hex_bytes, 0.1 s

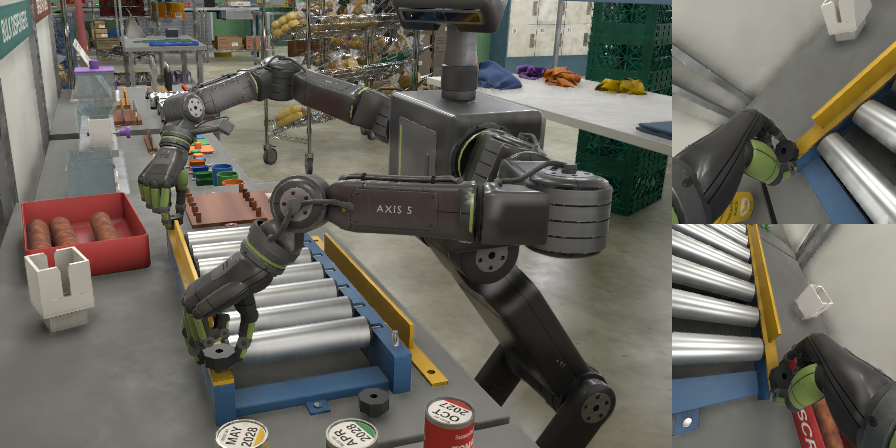R -317 435 1308, 1 100 0, -29 0 -96, 19, tips 15 21 124, 18 67 125, 7 43 71, -10 40 64, -21 39 57. L -143 434 780, 0 100 0, 99 0 15, 18, tips 14 -24 124, 14 -70 125, 7 -44 68, -10 -40 61, -21 -39 55. Base. Camera 1457, 0 32 95, 100 0 0

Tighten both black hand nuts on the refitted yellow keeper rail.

7F67FC7FF8147F8975F5B8008008008008008008007FC7F48007FF7F48008008007F47FF8007FB7FE973F8C800800800800800800800800800800800800800800800800800800
